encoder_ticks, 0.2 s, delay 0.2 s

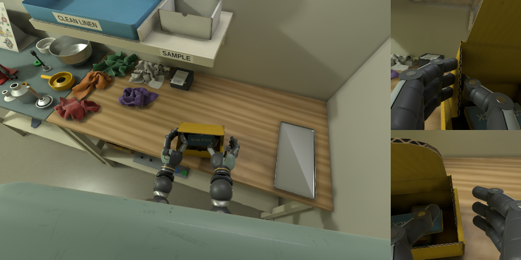R joints -4 16 -64 99 63 -19 97, 480 -57 158, 95 -2 -33, -1 -100 2, 44, tips 0 -32 145, 23 30 146, 0 30 147, -23 31 146. L joints -3 20 -59 73 61 21 126, 505 142 141, 99 -10 14, -11 -99 2, 0, tips 0 8 144, 23 -6 145, 0 -7 146, -23 -9 146. Torso joints 927. Base. Head 8 59. Camera 119 12 838, 51 7 -86, 15 -99 0
2001,2225,1324,3171,2765,1835,3153,44,0,-32,145,23,30,146,0,30,147,-23,31,146,2017,2273,1382,2883,2741,2284,3481,0,0,8,144,23,-6,145,0,-7,146,-23,-9,146,927,0,0,2048,2144,2718

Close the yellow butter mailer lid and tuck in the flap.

2029,2374,1311,3371,2742,1738,2952,45,0,-32,145,23,31,147,0,30,147,-23,31,147,2018,2270,1383,2875,2743,2291,3484,0,0,-14,132,23,14,133,0,3,141,-23,0,142,928,0,0,2048,2144,2718
